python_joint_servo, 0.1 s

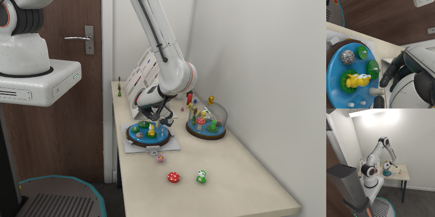R joints 16 44 105 17 79 138, 524 28 821, 32 41 -85, -81 58 -3, 10, tips 24 45 154, 25 89 156, 9 63 101, -14 57 90, -31 56 81. Torso joints 573. Base. Camera 520 -749 1233, 2 91 -42, 100 3 9
arm.servo_j([0.276, 0.766, 1.835, 0.303, 1.387, 2.404])
arm.gripper.move(0.010)
arm.move_thumb(0.024, 0.045, 0.154)
arm.move_index(0.025, 0.089, 0.156)
arm.move_middle(0.009, 0.063, 0.101)
arm.move_ring(-0.014, 0.057, 0.090)
arm.move_little(-0.031, 0.056, 0.081)
torso.move(0.573)
base.move(0.000, 0.000, 0.000)

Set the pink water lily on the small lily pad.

arm.servo_j([0.275, 0.718, 1.848, 0.282, 1.421, 2.417])
arm.gripper.move(0.009)
arm.move_thumb(0.024, 0.044, 0.154)
arm.move_index(0.026, 0.089, 0.156)
arm.move_middle(0.009, 0.062, 0.104)
arm.move_ring(-0.014, 0.057, 0.092)
arm.move_little(-0.030, 0.055, 0.083)
